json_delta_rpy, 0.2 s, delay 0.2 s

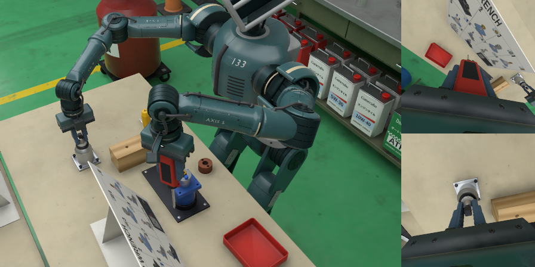R 565 -208 106, -1 -1 -100, -100 0 1, 19. L 488 299 372, -3 -1 -100, 49 -87 0, 42. Base. Camera 808 954 1163, -39 -62 -68, -85 53 -1

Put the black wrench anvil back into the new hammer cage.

{"right": {"position": {"x": -8.5, "y": 14.9, "z": 20.7}, "grip": 0.06}, "left": {"grip": 0.24}}
